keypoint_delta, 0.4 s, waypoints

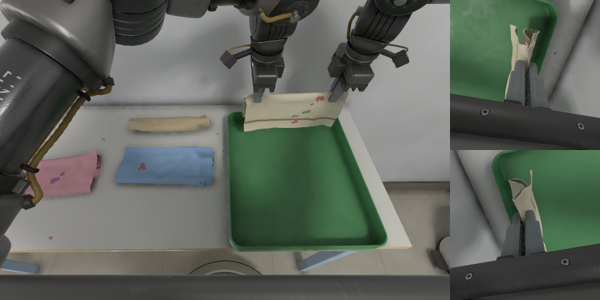R 290 396 453, 0 99 10, 1 10 -99, 4. L 86 395 450, 0 99 11, -1 -11 99, 3. Base. Head 0 55. Camera 567, 0 82 57, 100 0 0

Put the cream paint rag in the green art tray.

R499556495501500505501501496 L500557496499500504499501495 B500500500
